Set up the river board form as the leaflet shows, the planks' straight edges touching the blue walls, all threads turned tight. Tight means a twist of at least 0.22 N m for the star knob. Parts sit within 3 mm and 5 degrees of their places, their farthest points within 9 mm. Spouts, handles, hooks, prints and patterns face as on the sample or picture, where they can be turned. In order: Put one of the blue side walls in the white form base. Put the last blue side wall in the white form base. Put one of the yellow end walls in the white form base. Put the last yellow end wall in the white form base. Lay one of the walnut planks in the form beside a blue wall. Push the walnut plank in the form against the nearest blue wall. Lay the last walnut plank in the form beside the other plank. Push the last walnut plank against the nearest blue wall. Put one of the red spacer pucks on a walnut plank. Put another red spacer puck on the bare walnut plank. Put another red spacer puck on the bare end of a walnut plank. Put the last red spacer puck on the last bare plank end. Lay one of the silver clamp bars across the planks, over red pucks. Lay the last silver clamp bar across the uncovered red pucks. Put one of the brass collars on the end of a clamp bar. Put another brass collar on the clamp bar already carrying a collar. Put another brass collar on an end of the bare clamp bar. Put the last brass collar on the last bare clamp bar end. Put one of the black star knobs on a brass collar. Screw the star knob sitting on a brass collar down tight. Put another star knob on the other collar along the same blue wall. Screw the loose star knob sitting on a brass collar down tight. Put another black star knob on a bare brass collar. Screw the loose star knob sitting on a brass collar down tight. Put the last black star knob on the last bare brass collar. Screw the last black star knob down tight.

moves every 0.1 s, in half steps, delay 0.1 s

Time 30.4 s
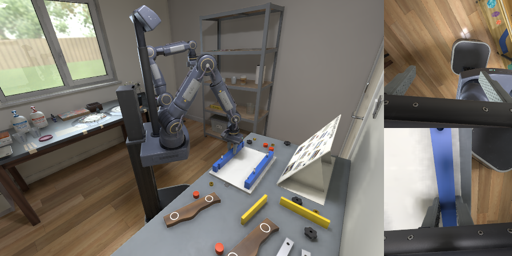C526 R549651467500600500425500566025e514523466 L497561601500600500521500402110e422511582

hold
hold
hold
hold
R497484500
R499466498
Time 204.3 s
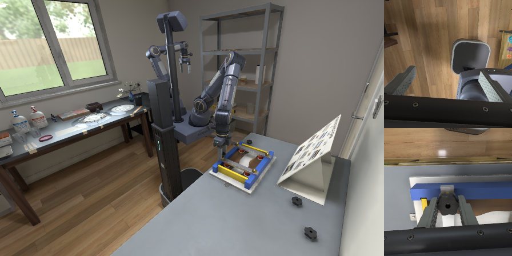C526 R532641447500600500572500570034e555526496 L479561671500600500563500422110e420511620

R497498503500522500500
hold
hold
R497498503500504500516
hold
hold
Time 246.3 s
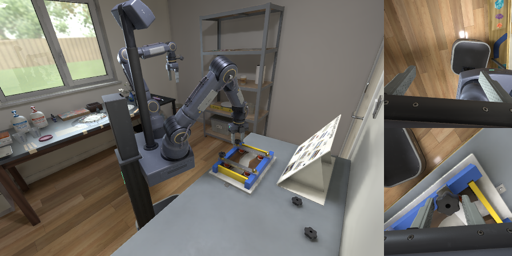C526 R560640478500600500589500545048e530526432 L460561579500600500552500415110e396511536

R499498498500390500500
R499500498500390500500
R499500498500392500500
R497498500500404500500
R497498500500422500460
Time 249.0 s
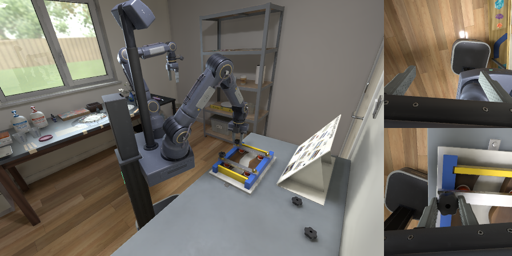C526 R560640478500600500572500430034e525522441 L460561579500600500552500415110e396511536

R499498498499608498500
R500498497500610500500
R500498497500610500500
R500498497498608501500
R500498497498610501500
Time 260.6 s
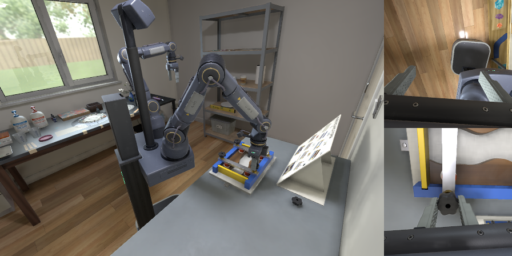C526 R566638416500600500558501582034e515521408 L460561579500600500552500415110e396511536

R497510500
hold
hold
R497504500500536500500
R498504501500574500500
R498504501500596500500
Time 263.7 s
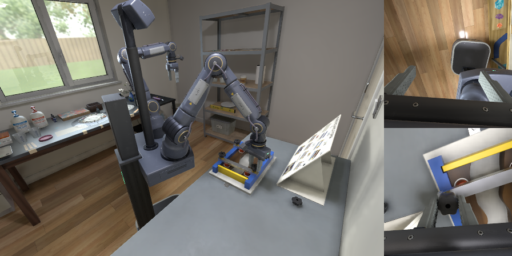C526 R566639416500600500455500589034e524522447 L460561579500600500552500415110e396511536

hold
hold
hold
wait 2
R497498500500468500500
R497498500500432500500
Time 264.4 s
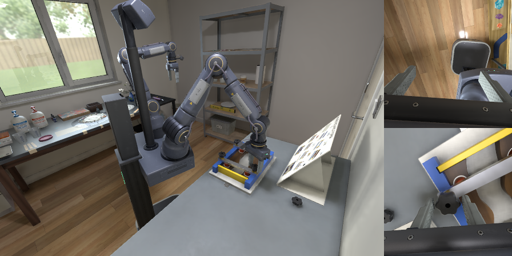C526 R566639416500600499449500586048e524522447 L461561579500600500552500415110e396511536

R497500497500410500500
R497500497500396500500
R499498498500392500500
R499498498501392502500
R499498498500392500500
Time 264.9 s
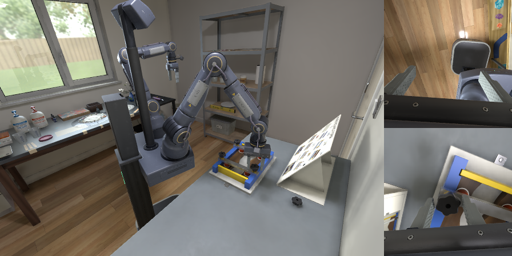C526 R566639416500600500400500508048e521519435 L460561579500600500552500415110e396511536

R499498498500390500500
R497500500500392500500
R497500500500392500500
R497498500500392500500
R497498500500392500500
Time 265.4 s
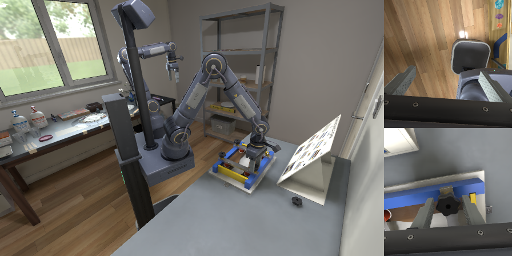C526 R566639416500600500452500413048e519519425 L461561579500600500552500415110e396511536

R497498500500388500500
R497500500500390500500
R499500498500390500500
R499498498500392500500
R498498501500390500500
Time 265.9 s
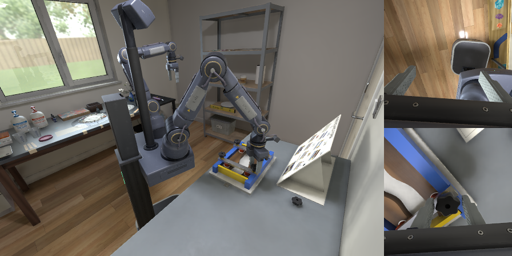C526 R566639416500600500542500409048e518519418 L461561579500600500552500415110e396511536

R498498501500390500500
R499498498500388500500
R499498498500390500500
R497500500500392500500
R497500500500392500500
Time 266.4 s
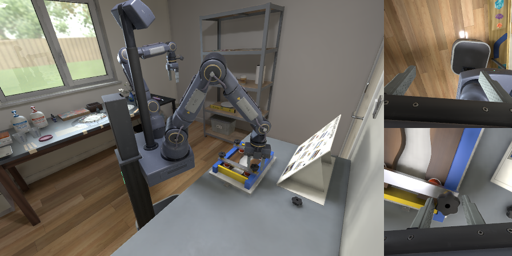C526 R566639416500600500599500490048e517520412 L460561579500600500552500415110e396511536

R499498498500388500500
R500498500500394500500
R498498501500404500500
R497500500500422500460
R499500498500450500460
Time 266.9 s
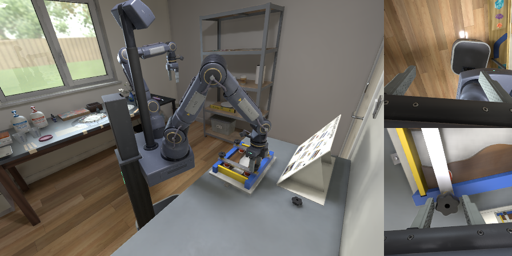C526 R566639416499600500567501574048e516521408 L461561579500600500552500415110e396511536

R499498498502474499460
hold
R497498500500498500500
R497500500500500500466
hold
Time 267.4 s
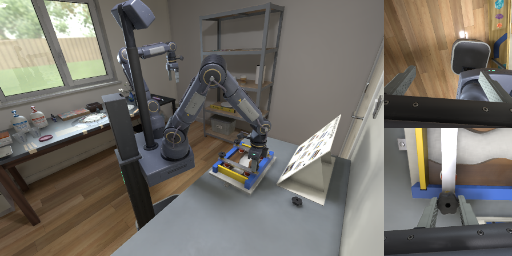C526 R566639416500600500558500582034e516521407 L460561579500600500552500415110e396511536

hold
hold
R497500500500536500500
R497500500500574500500
R498500501500596500500
R498500501500604500500
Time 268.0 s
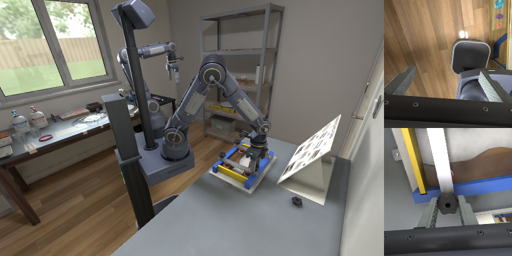C526 R566639416500600500588500548034e516521409 L460561579500600500552500415110e396511536

R498500501500610500500
R498500501500608500500
R498500501500608500500
R498500501500610500500
R500500503500610500500
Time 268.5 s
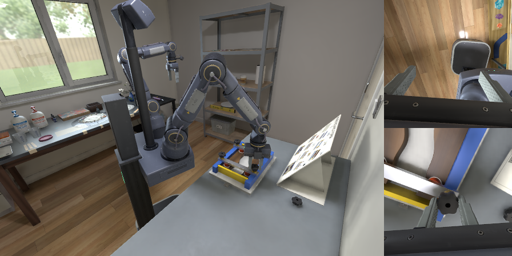C526 R566639416500600500590500457034e517520414 L460561579500600500552500415110e396511536

R501500502500608500500
R501500502500612500500
R501500502500610500500
R501500502500610500500
R502500499500608500500e509498532
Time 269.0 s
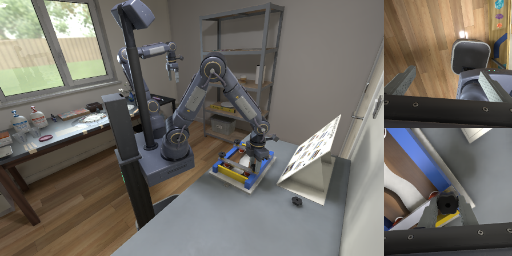C526 R566639416500600500509500400034e518519420 L460561579500600500552500415110e396511536

R502500499500612500500
R502500499500610500500
R502500499500608500500
R502500499500610500500
R502500499500610500500
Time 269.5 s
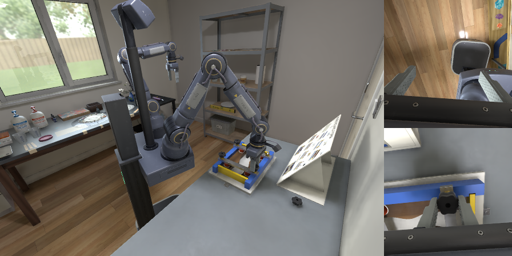C526 R566639416500600500418500442034e520519429 L460561579500600500552500415110e396511536

R500500497500610500500
R500500497500610500500
R500500497500612500500
R500500497500612500500
R497500497500608500500
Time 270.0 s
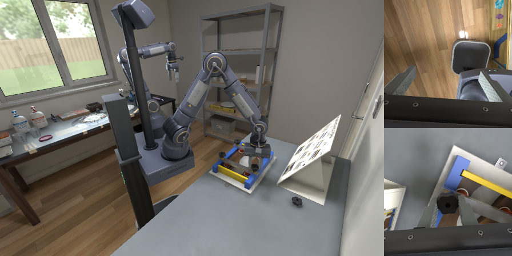C526 R566639416500600500409500541034e523520439 L460561579500600500552500415110e396511536

R497500497500600500500
R497500497500586500514
R497500497500552500500
hold
R497500497500502500500
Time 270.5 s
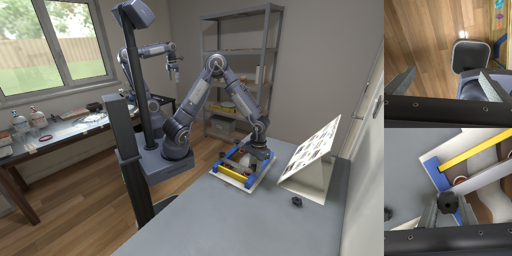C526 R566640416500600500458500591040e524523447 L460561579500600500552500415110e396511536

hold
hold
hold
hold
R497498500500468500500
R497498500500432500500
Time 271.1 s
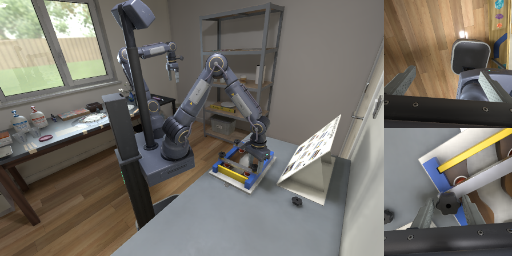C526 R566640416500600500444500583048e524522446 L460561579500600500552500415110e396511536

R498500501500410500500
R500500500500396500500
R499498498500390500500
R497498500500388500500
R497498500502390499500
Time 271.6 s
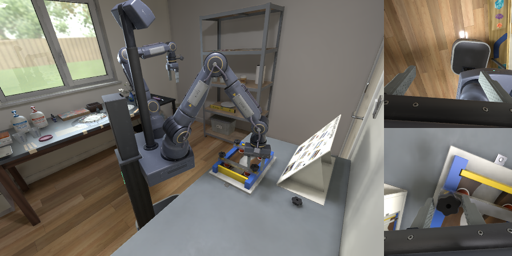C526 R566640416500600499400500508048e521519435 L461561579500600500552500415110e396511536

R499498498502392499500
R499498498500392500500
R497500500500390500500
R497498500500390500500
R497498500500390500500
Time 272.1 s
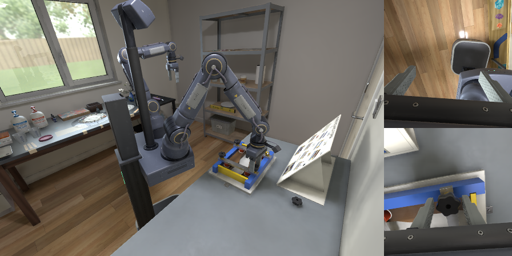C526 R566640416500600500444500417048e519519424 L461561579500600500552500415110e396511536

R499498498500392500500
R499500498500390500500
R498500501500390500500
R498498501500392500500
R497498500500390500500
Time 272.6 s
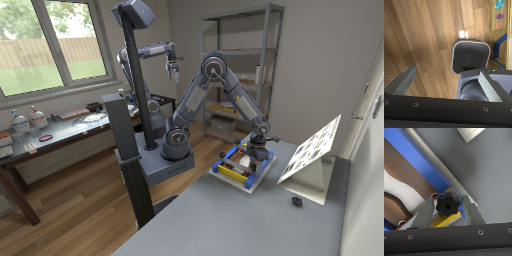C526 R566640416500600500542500409048e518519417 L461561579500600500552500415110e396511536

R499498498500392500500
R499498498500390500500
R497498500500392500500
R497500500500388500500
R497500500500388500500
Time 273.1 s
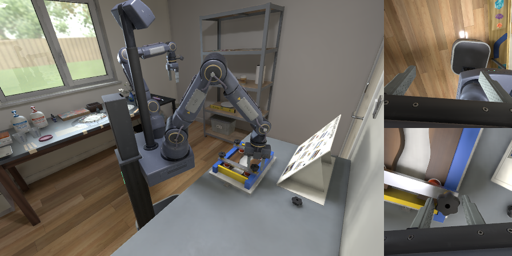C526 R566640416499600500600501491048e517520412 L460561579500600500552500415110e396511536

R499498498502392499500
R499498498502394499500
R499498498500402500500
R498498501500418500460
R498500501500448500460
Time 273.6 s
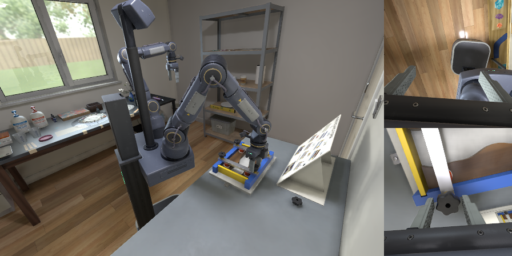C526 R566640416499600500567500574048e516521408 L460561579500600500552500415110e396511536

R497500500500474500460
R497498500500490500500
R499498498500498500460
hold
hold
hold
